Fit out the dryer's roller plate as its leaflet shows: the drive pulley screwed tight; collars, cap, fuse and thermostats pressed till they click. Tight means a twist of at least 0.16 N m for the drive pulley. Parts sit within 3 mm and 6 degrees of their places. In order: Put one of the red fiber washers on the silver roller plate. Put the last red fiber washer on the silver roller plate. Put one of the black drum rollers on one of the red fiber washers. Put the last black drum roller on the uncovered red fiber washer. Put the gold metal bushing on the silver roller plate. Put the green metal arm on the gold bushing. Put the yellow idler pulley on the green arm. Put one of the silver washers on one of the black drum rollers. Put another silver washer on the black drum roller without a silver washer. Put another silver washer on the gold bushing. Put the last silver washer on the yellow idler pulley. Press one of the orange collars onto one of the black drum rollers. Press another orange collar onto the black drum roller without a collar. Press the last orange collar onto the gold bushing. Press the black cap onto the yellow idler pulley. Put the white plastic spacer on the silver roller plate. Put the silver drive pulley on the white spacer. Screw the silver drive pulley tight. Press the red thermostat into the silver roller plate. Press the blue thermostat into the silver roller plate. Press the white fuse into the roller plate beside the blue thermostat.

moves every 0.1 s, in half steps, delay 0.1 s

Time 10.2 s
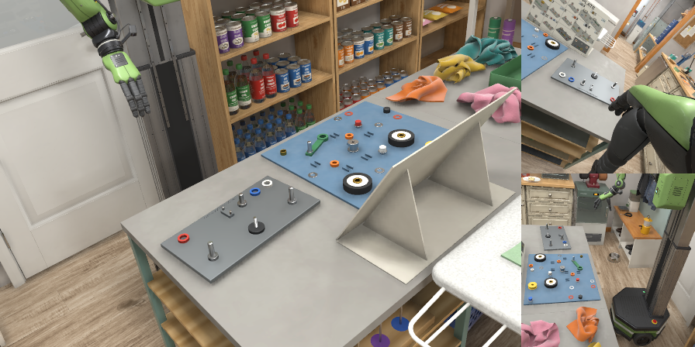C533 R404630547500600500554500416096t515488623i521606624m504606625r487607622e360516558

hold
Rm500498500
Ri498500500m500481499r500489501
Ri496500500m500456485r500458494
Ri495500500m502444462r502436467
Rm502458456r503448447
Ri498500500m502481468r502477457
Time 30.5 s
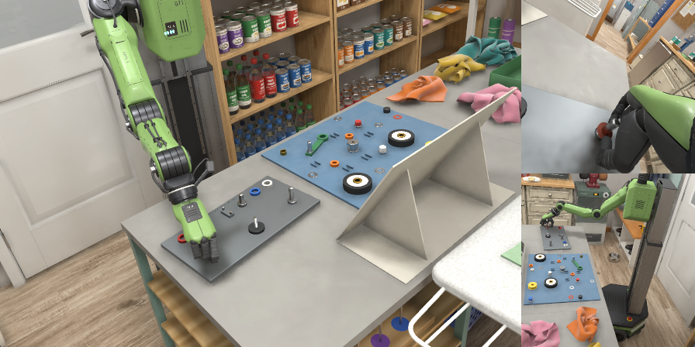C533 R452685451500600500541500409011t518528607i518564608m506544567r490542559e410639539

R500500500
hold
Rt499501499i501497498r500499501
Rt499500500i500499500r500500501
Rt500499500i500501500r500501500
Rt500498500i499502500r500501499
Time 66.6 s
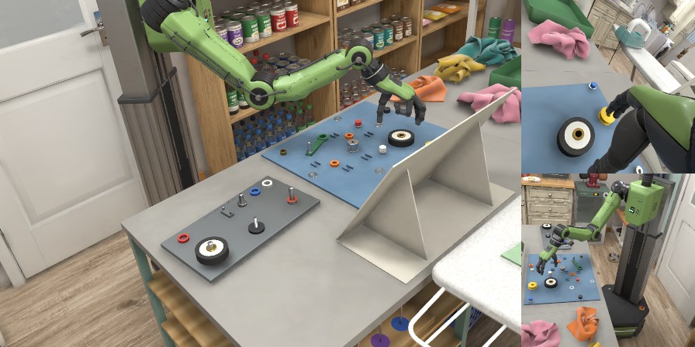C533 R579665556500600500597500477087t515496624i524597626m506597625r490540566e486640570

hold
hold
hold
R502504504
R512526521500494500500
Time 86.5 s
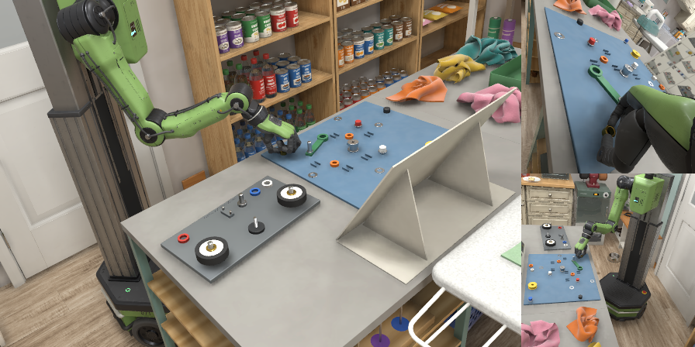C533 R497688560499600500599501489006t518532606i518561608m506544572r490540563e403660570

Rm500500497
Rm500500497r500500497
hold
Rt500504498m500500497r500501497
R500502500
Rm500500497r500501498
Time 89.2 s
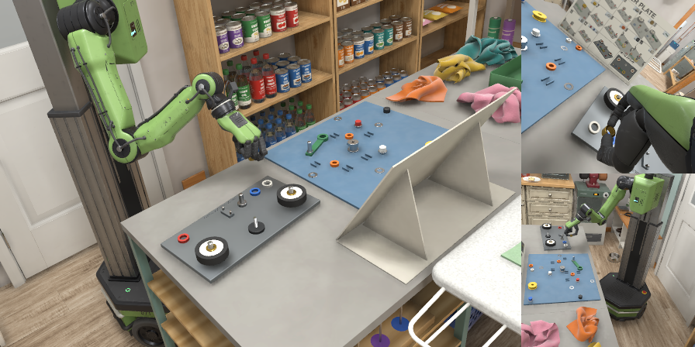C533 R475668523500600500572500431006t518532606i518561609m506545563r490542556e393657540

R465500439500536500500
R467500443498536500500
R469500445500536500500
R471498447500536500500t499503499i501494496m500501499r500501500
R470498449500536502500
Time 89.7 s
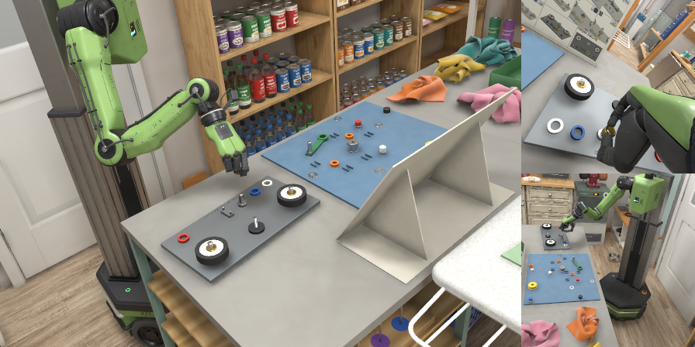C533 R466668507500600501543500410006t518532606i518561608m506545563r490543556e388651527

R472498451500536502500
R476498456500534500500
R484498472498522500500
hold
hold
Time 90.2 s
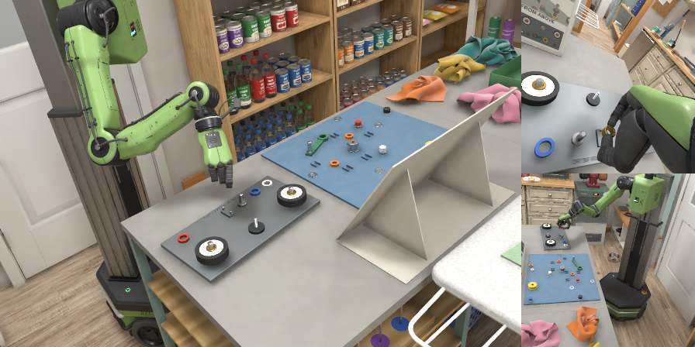C533 R462668498500600500522500402006t518532606i518561608m506546563r490543556e387648522

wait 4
R498498502
hold
R500500500
hold
R504500500500498500500
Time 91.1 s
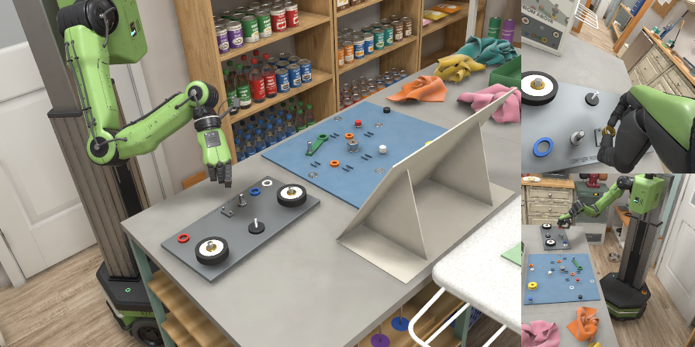C533 R461668498500600500522500402006t518532606i518561608m506546563r490543556e387648522

R512506503500492500500
R524512506500484500500
R529516509500480500500
R530518507500480500500
R520526506500484500500
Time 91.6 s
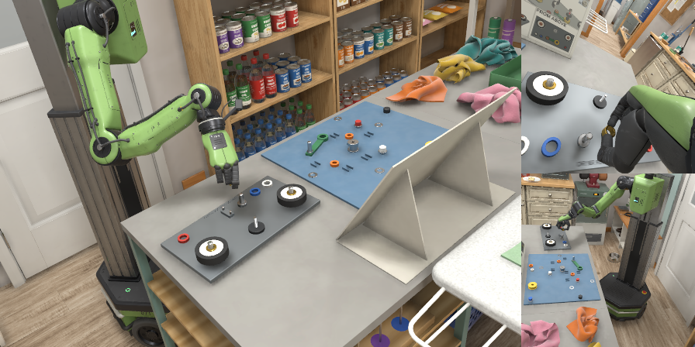C533 R465670499500600500531500405006t518532606i518561608m506546563r490543556e388649524

R512532503500488500500
R504534502500490498500
R500534502500492498500
R500536502500492500500
R500534500500492500500
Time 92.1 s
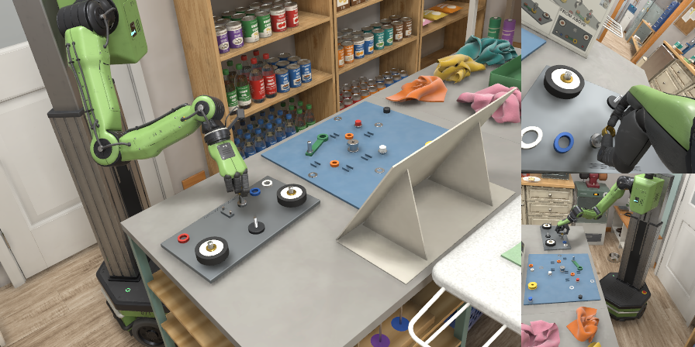C533 R468678500500600500541500409006t518532606i518560608m506546563r490543556e386651526

R500528500500494500500
R500522500500496498500
hold
R500504500500498500500
hold
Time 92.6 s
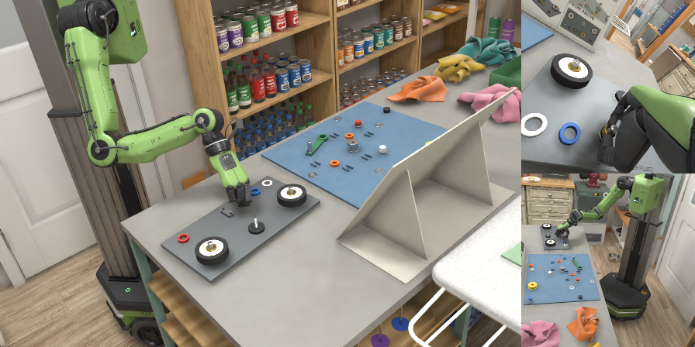C533 R468684500500600500546500411006t518532607i518560608m506546563r490543556e384652527

hold
Rt500502499i501495497
Rt500501500i500498499
Rt500499500i500501500
Rt500498500i500502500
Rt500496501i500504500
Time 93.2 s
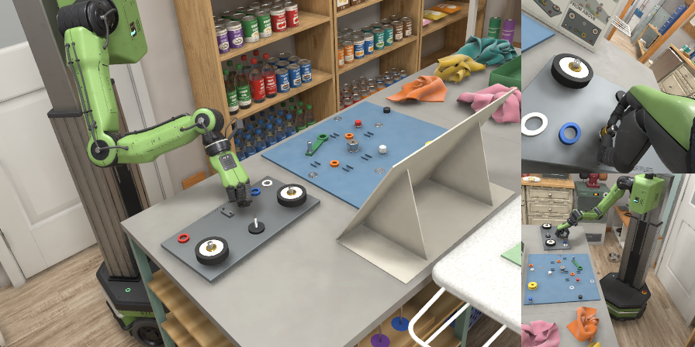C533 R468684500500600500546500411008t518531607i518561608m506546563r490543556e384652527

Rt500495501i500504500
Rt499493501i499507500m500499505r500498504
Rt499496500m500499506r500499505
Rt499498499m500500506r500499505
Rm500500506r500499506
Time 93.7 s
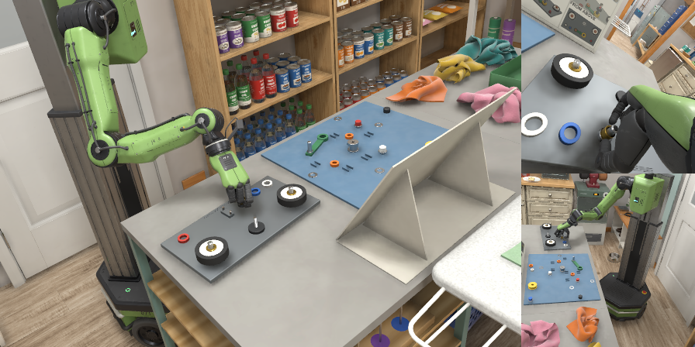C533 R468684500500600500546500411018t517524608i517569608m506544567r490542560e384652527

R500498500t500500499m500499505
R500480500500504500500m500499504r500499504
R500458500500510500500
R500432500500514500500m500500501
R504420498500516500500m500500501
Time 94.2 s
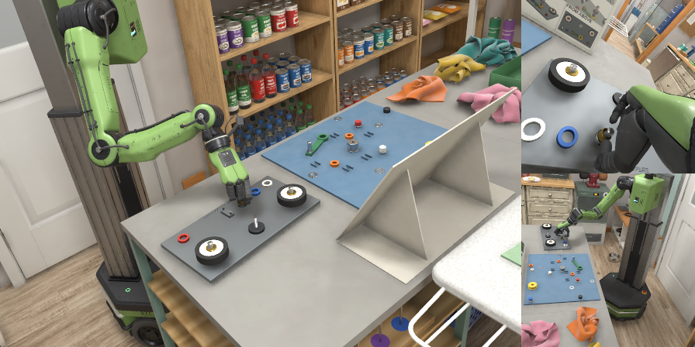C533 R468680499500600500543500410018t517524606i517570608m506544573r490540565e385652527

R516428483500516500500
R523448470500514502500
R518472476
hold
R500500500500500500500
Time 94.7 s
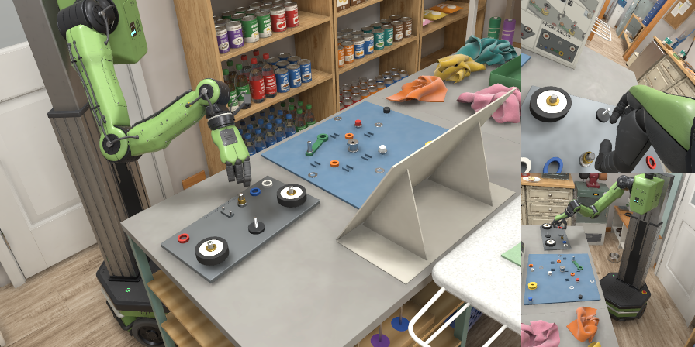C533 R472665495500600500532500405018t517524606i517570608m506544574r490540566e395647523

hold
R500500500
B500500507
B500500521
B500500538
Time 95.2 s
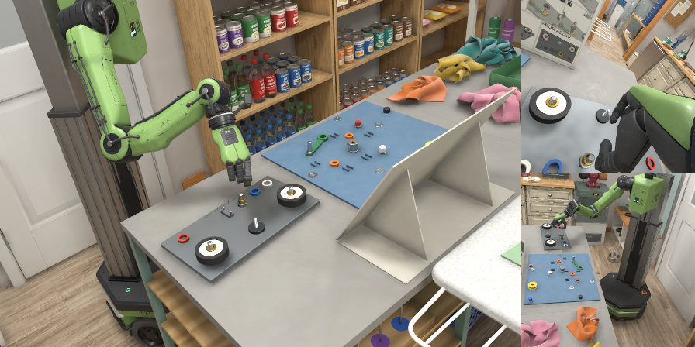C533 R472665496500600500533500406018t517524606i517570608m506544574r490540566e396647523

R502500502 B500500552
B500500562
R502500502 B500500571
B500500576
R501498502 B500500577
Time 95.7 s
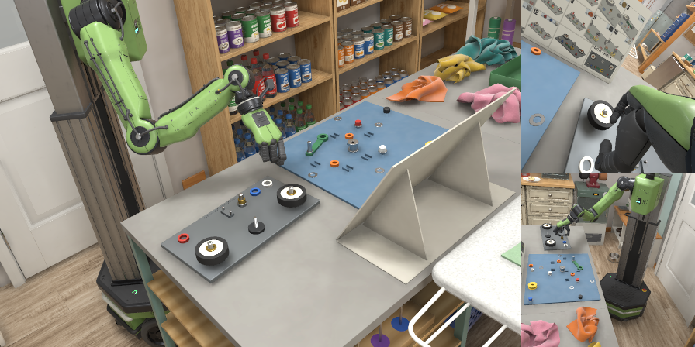C533 R496665522500600500552500415018t517524606i517570608m506544574r490540566e418647534

B500500574
B500500568
B500500560
R498500499 B500500547
B500500533
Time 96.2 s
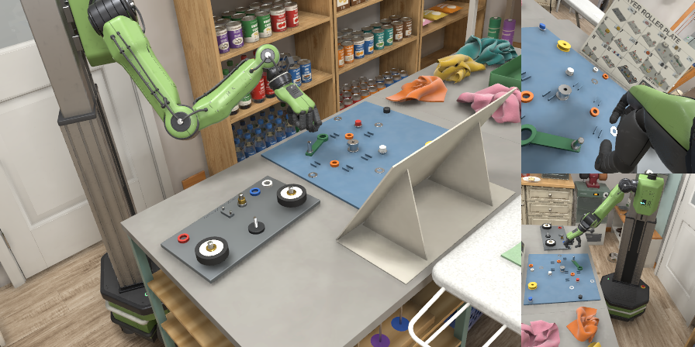C533 R514665554500600500570500429018t517524606i517570608m506544574r490540566e433647546

B500500518
R498500499
hold
hold
R500500500
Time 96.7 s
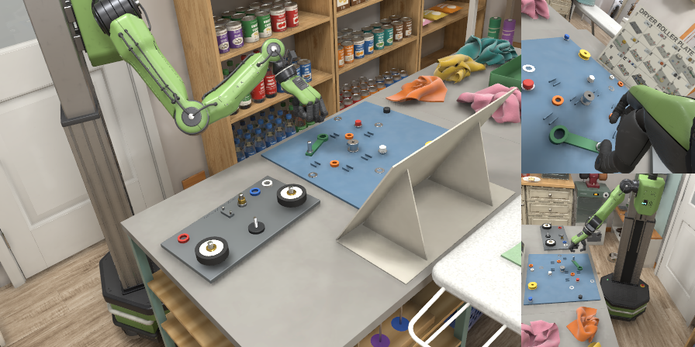C533 R517665564500600500575500433018t517524606i517570608m506544574r490540566e437647550

hold
hold
R510526510501492498500
R521554519502482497500
R524578521501476498500
R519584518501476498500
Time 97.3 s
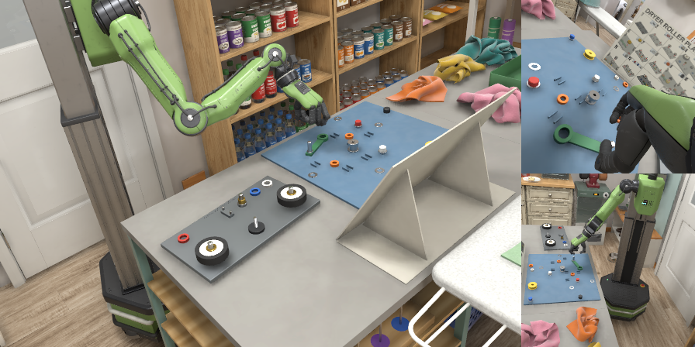C533 R519670565501600501578500438018t517524606i517570608m506544574r490540566e436648551

R512576511501482498500
R504560505500488500500
R499540502500492500500
R499526502
R500512500501498498500
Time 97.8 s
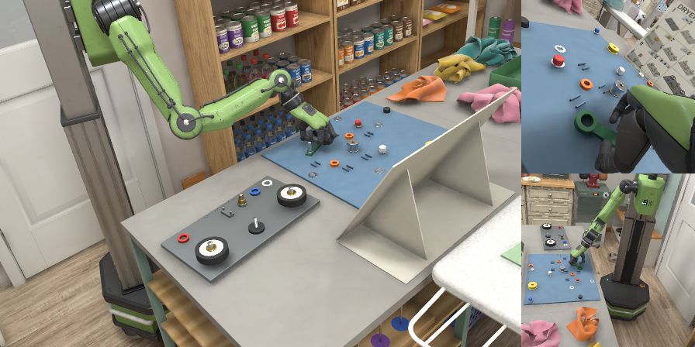C533 R522688568500600501587500450018t517524606i517570608m506544574r490540566e431652554

R500504500
Ri500501500
hold
Rt500504500i500496500
Rt501505500
Ri501495500
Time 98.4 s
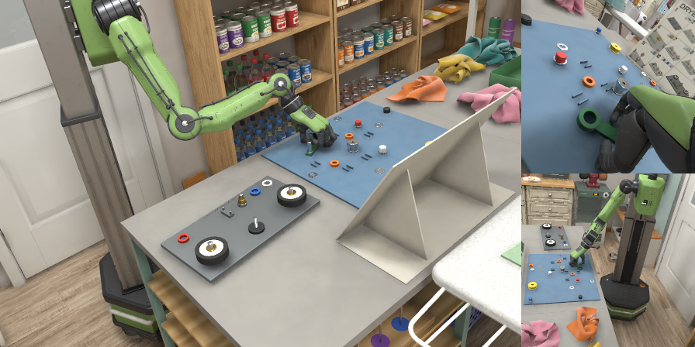C533 R522689568501600502587500451017t517524606i517569607m506544574r490540566e430652554

Ri501495500
Ri500495500
Rt500502500i500496501
Rt500503500i500496501
R500502500t500499500i500499500
Rt500503498i501496498m500500499r500500499
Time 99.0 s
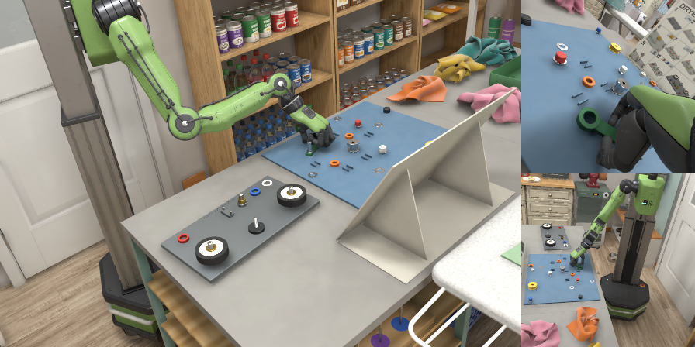C533 R522689568501600502587500451008t517530607i518562608m506544574r490540566e430652554

Rt501507496i502493496m500500497r500500497
Rt501510495i502491495
Rt500509496m500500497r500500497
R500502500t500510496i501489495m500500497r500500497
Rm500500497
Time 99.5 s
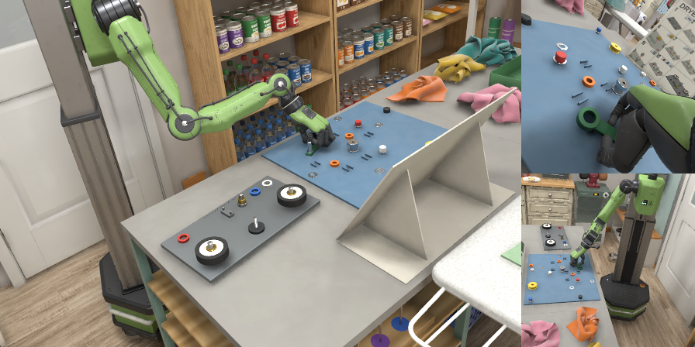C533 R522689568501600502587500450007t518531606i519561607m506544571r490541562e430652554

Rm500500497r500500497
hold
Rm500500497r500501497
R500498500
R500490500500502500500
R500478500499504502500m500500497r500501499
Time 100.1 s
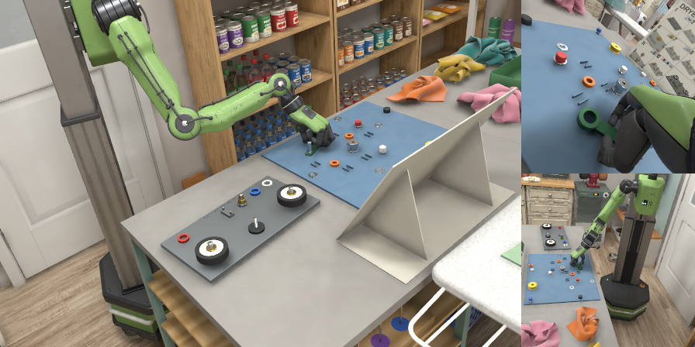C533 R522689568501600502587500450007t518531607i518561608m507544566r490541557e430652554

R500450500499508502500
R502424504500510500500
R502412518500504500500m500501499r500501499
R501418537500494500500
R499446558500480500500
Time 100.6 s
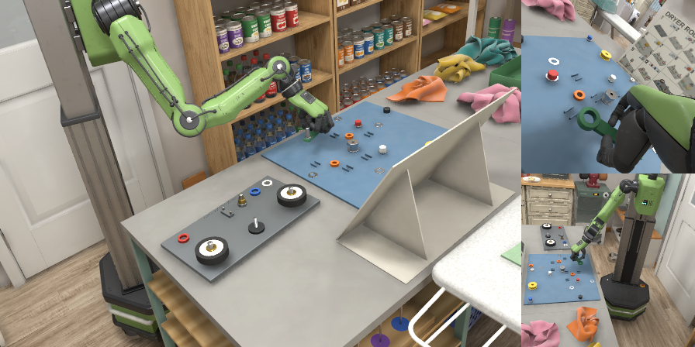C533 R522673570501600501584500446007t518531607i518561608m507544563r490543556e437649556

R497478571500470500500
R497496578499464502500
R500498582500462500500
R500500585500462500500
R499500587500464500500
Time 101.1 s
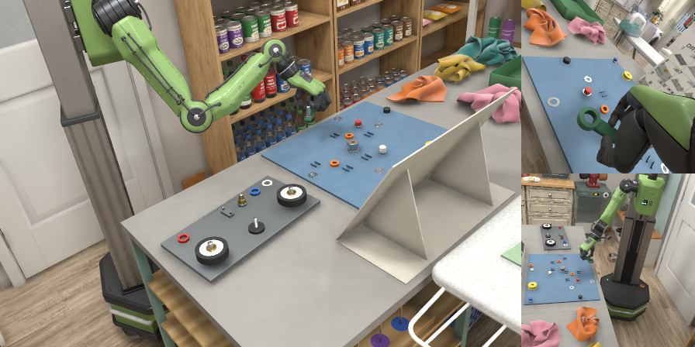C533 R522668586500600501595500469007t518531607i518561608m507545562r490543556e437652565

R499500587500466500500
R499500579500468500500
R499500550500480500500
R500500522
hold
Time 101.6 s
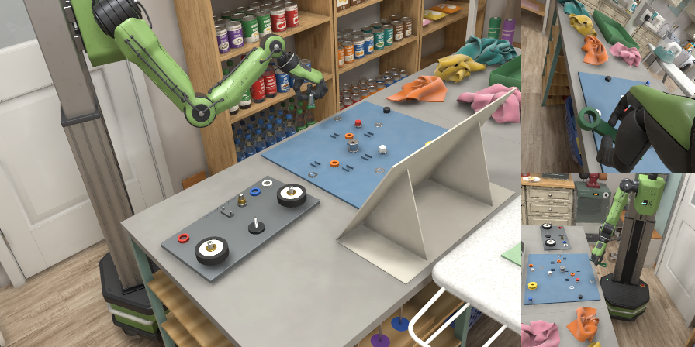C533 R522668605500600501600500497007t518531607i518561608m507545562r490543556e438654578

hold
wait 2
R499500502500500500500
R499500502
hold
hold
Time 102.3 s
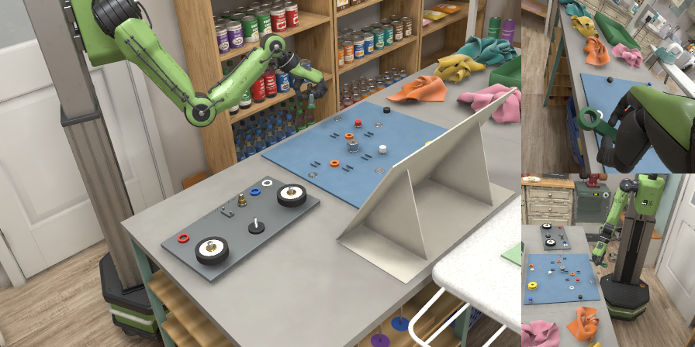C533 R522668606500600502600500497007t518531607i518561608m507545562r490543556e438654579

B500500498
B500500490
B500500479
B500500467
B500500457
B500500448
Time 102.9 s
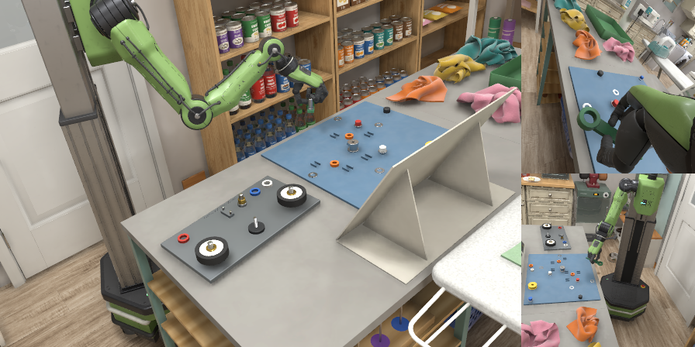C533 R520668592500600502599500489007t518531607i518561608m507545562r490543556e434654573

B500500439
R498498499 B500500431
R499498497 B500500425
B500500421
B500500418
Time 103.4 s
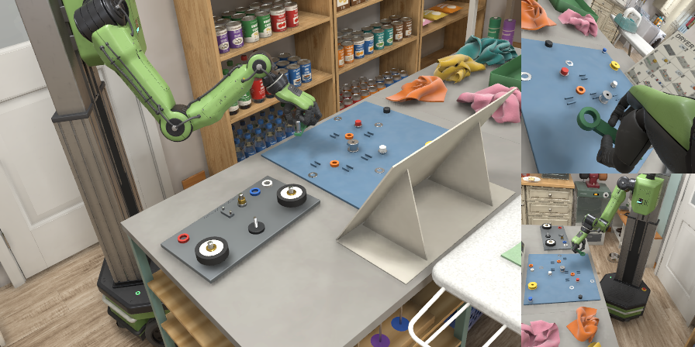C533 R511668559500600501595500467007t518531607i518561608m507545562r490543556e424654560

B500500416
B500500417
B500500418
B500500420
B500500425
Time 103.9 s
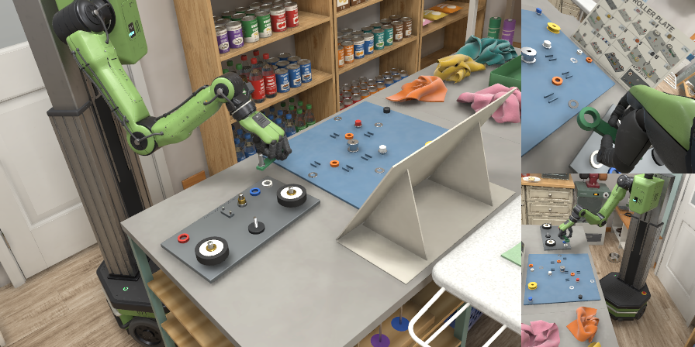C533 R485668515501600501579500439007t518531607i518561608m507545562r490543556e401654543

B500500432
B500500439
B500500448
R500500500 B500500457
R500500502 B500500467
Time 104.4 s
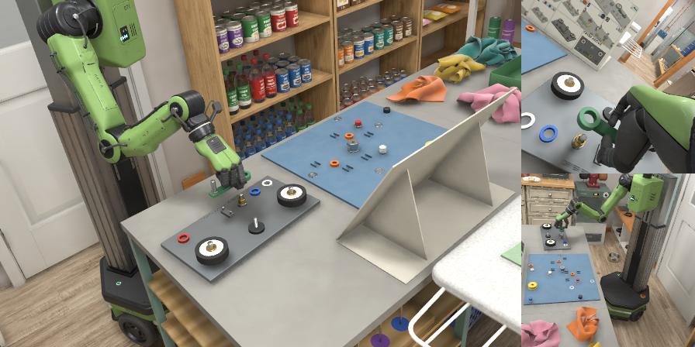C533 R463668493501600501566500425007t518531607i518561608m507545562r490543556e387654537

B500500478
hold
R502498501
hold
hold
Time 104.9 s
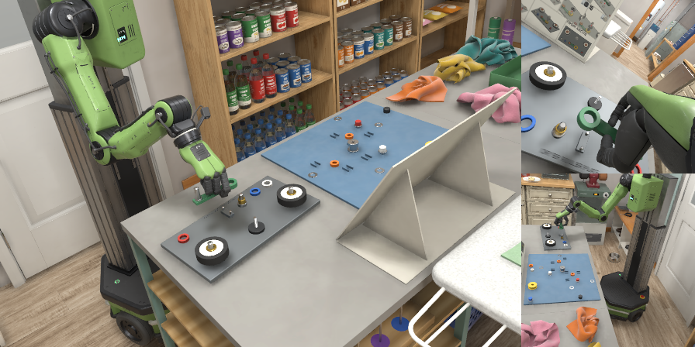C533 R457668488501600501562500421007t518531607i518561608m507545562r490543556e382654536

hold
hold
R512512513499490502500
R525526522497480503500
R526538524497478503500
R518542518496484501500
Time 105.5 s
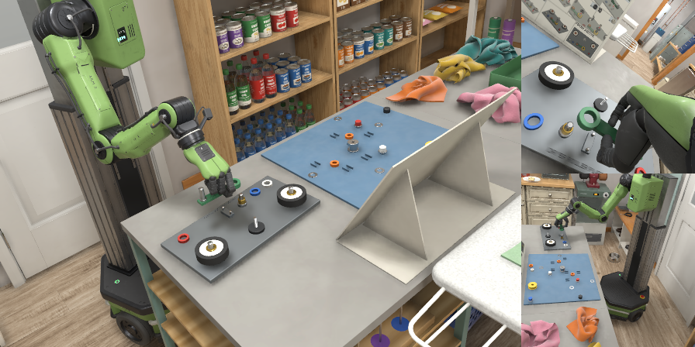C533 R459671491500600501567501426007t518531607i518561608m507545562r490543556e383655538

R507546509498490501500
R501546502
R498536499
R498526499
R499512498
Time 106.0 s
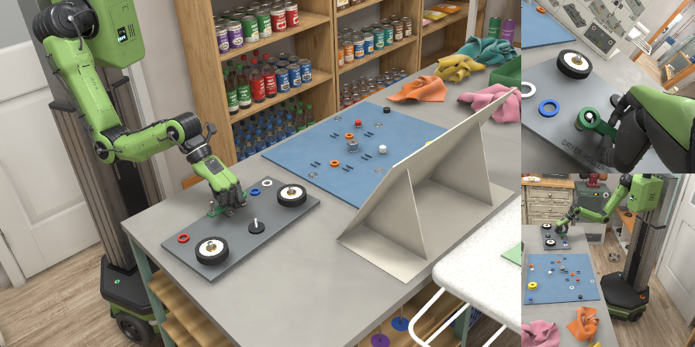C533 R461682492499600499573500431007t518531607i518561608m507545562r490543556e382657542

R500504500
R502500501
R503500503500498500500
R505500503
R505500503500498500500
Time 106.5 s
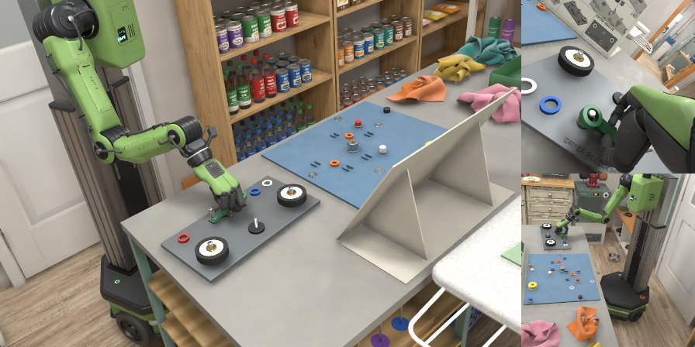C533 R461684493499600499573500432007t518531607i518561608m507545562r490543556e382657543

R503500503
R501500502
hold
R500500500
R498502499
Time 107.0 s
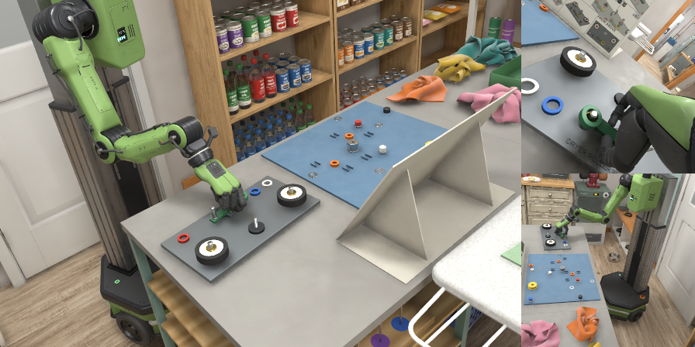C533 R462684493499600499574500432007t518531607i518561608m507545562r490543556e382657543

hold
R498500499
Rt501509496i502488493
hold
hold
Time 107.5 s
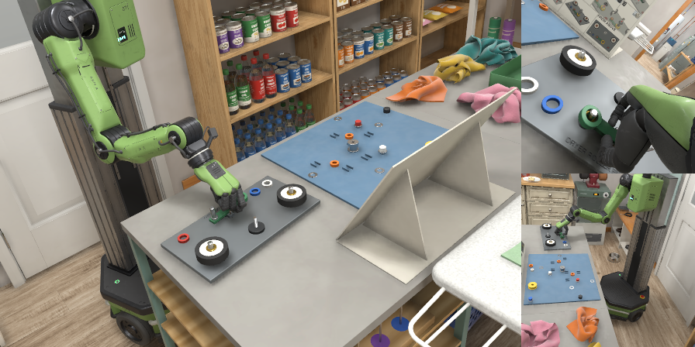C533 R461684493499600499574500432007t518531607i518561608m507545562r490543556e382657543

hold
hold
R498500499500500500500
hold
hold
R500498500
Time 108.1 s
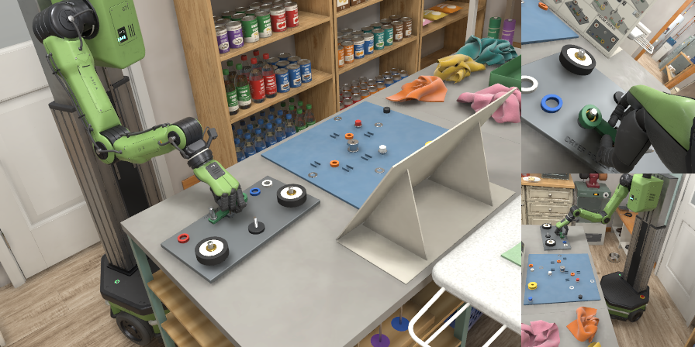C533 R461685493499600499573500432008t518531607i518561608m507545562r490543556e381657543

hold
Rt500507497i502491495
Rt500502499i501497499
Rt500499500i500501500
Rt500497500i500502500
Rt500496501i499503500
Rt500495500i499504499
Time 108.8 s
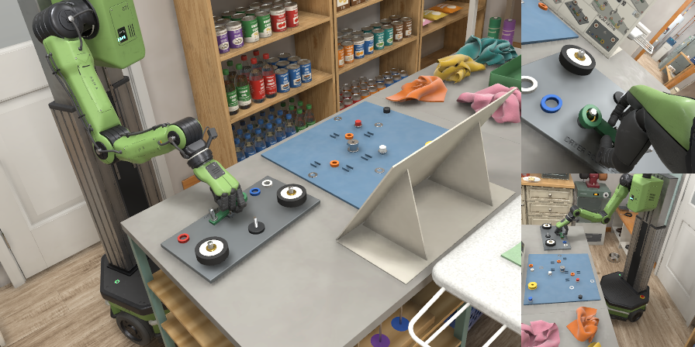C533 R461684493499600499573500432010t518529607i518563608m507545562r490543556e381657543

Rt499497499i499505499m500499505r500498504
Rt499499499m500499506r500499505
R500498500500502500500i500502500m500500506r500499505
R500484500502504499500m500500506r500499506
R500466500501506498500m500500506
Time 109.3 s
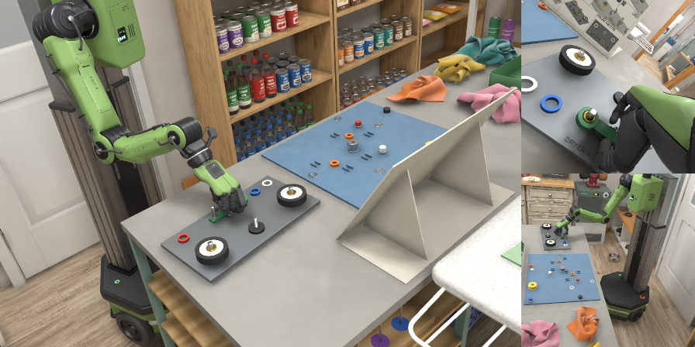C533 R461684493499600499573500432016t517525607i517568607m507544568r490542560e381657543

R500446500501506498500r500499504
R500432500
R500426500500502500500
R500432500501502502500
R500460500
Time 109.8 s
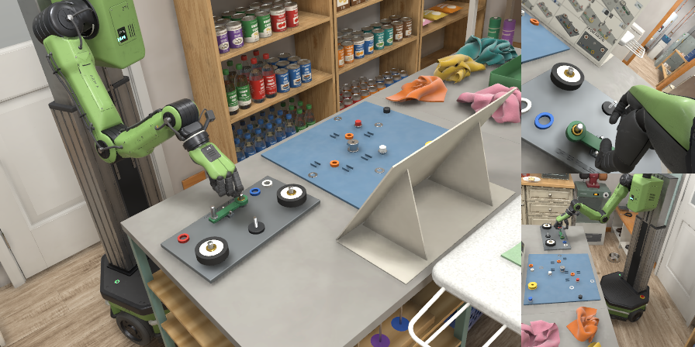C533 R461670492500600500570499429016t517525607i517568608m507544574r490540566e385655540

R500484500
R500498500500500500500
hold
R500500500
Rt500498504i499504506m499500504
Rt501488513i500515515m499505523
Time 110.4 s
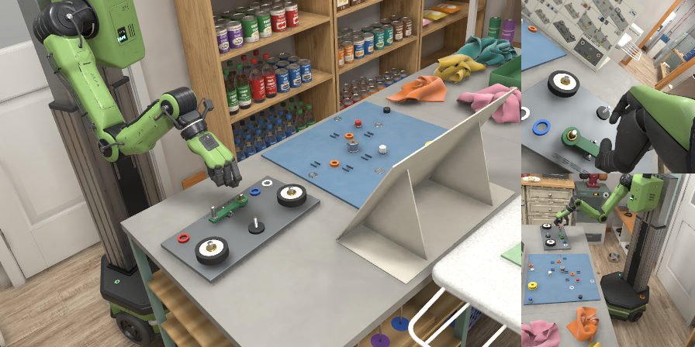C533 R461665492500600500570500429016t517525607i517568608m507544574r490540566e387653538

Rt500475517i501529516m498522542
Rt500469513i506530510m498554545
Rt500474504i506521502m498552529
Rt498486499i505508499m502537508
Rt498494498i503502499m503518499
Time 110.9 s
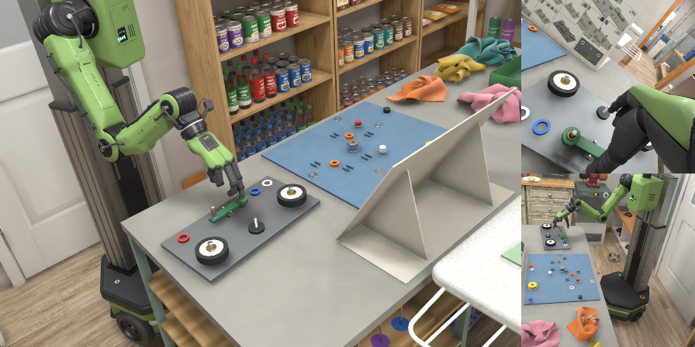C533 R461665492500600500570500429088t517493625i521604625m504588626r490540566e387653538

Rt498498499
R497500497500502500500t499504501i501494501m501495500
R478500475500514500500t499513501i500485501m500487500
R459500451500526500500t499516501i500485501
R447500438500532500500t500513500i500488500m500488500
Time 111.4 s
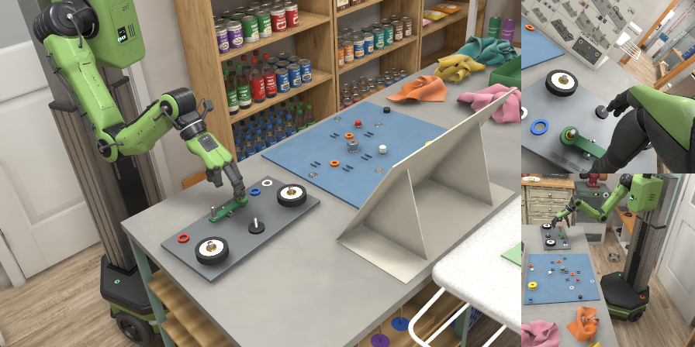C533 R460665491500600500567500426091t515493624i524598625m506598625r490540566e386653537

R444500435500534500500t500511500i500495500m500494500
R442500433500536500500t500506500i500495500m500495500
R442500435500536500500t500502500i500499500m500499500
R444500435500536500500t500511500i499494500m500494500r500500499
R444498435500536500500t500501500i500498500m500497500r500500501
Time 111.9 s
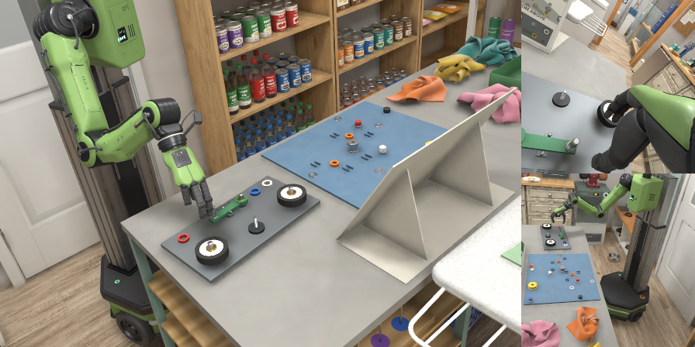C533 R444665473500600500539500408062t515509624i524585625m506587625r490540566e374649524

R444498435500536500500t500510500i500494500m500495500r500500499
R445500437500536500500t500496500i500501500m501500500r500500501
R445500437500536500500i500501500
R445498437500536500500m500501500
R445498437498536501500
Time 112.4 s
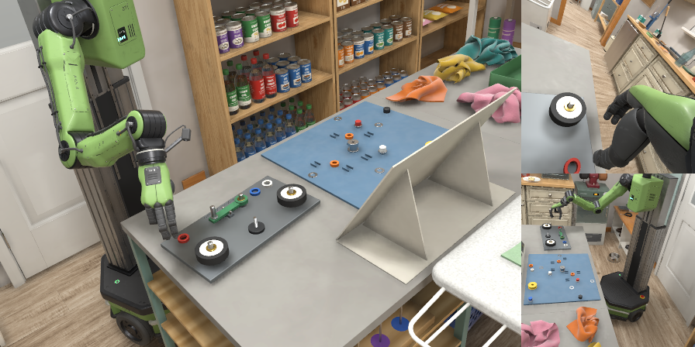C533 R432665458500600500510500401055t515513625i524582625m507583625r490540566e369645517

R442498435498536501500
R442498433500536500500
R439498432500536500500
R436498429500536500500
R434500427500534500500
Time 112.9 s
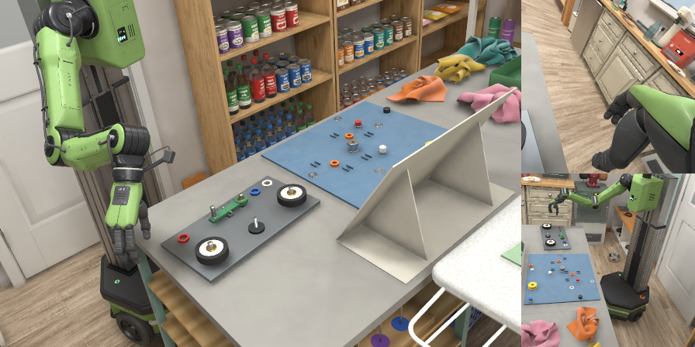C533 R418665441500600500477500403058t515510625i524583625m506583625r490540566e366638509

R434498427500532500500
R440500434500526500500
R461498459498514501500
hold
hold
